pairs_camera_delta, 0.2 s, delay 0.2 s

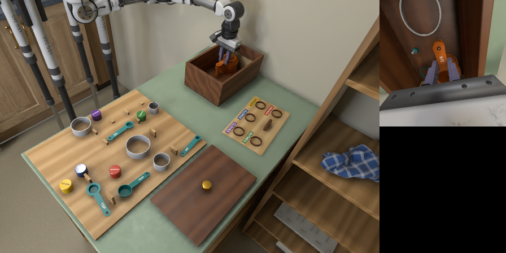R 156 -303 1177, -7 65 76, -73 -55 40, 22. Base. Camera 770, 7 -65 -76

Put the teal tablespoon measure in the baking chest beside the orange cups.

position x=+1 y=-7 z=-8 grip=+15
